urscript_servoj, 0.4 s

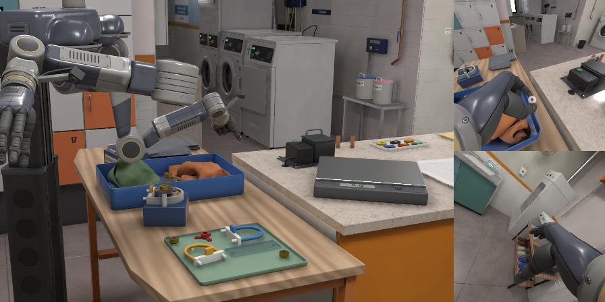R joints 37 90 76 123 -43 -85 -75, 83 -628 424, 0 -34 -94, 14 -93 34, 96, tips 15 -12 123, 21 106 124, 4 106 125, -13 107 122, -28 104 102. L joints 6 13 7 97 -50 -80 100, 478 447 211, 50 30 -81, 32 -94 -15, 6, tips 15 -31 124, 16 -60 125, 7 -45 63, -10 -43 56, -22 -41 51. Torso joints 706. Base. Camera 451 -1596 699, 0 97 -26, 100 1 1
servoj([0.6391, 1.5734, 1.3192, 2.1452, -0.7572, -1.4913, -1.3166]) # right
rq_move(0) # right
set_thumb([0.015, -0.012, 0.123]) # right
set_index([0.021, 0.106, 0.124]) # right
set_middle([0.004, 0.106, 0.125]) # right
set_ring([-0.013, 0.107, 0.122]) # right
set_little([-0.028, 0.104, 0.102]) # right
servoj([0.1077, 0.2326, 0.1191, 1.7000, -0.8656, -1.3995, 1.7449]) # left
rq_move(238) # left
set_thumb([0.015, -0.031, 0.124]) # left
set_index([0.016, -0.060, 0.125]) # left
set_middle([0.007, -0.045, 0.063]) # left
set_ring([-0.010, -0.043, 0.056]) # left
set_little([-0.022, -0.041, 0.051]) # left
set_torso([0.706])
set_base([0.000, 0.000, 0.0000])

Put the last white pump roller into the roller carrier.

servoj([0.2546, 0.2904, 0.2687, 1.6722, -0.8809, -1.4869, 1.8349]) # left
rq_move(255) # left
set_thumb([0.015, -0.038, 0.123]) # left
set_index([0.017, -0.053, 0.123]) # left
set_ring([-0.010, -0.042, 0.056]) # left
set_base([0.000, 0.000, 0.0002])
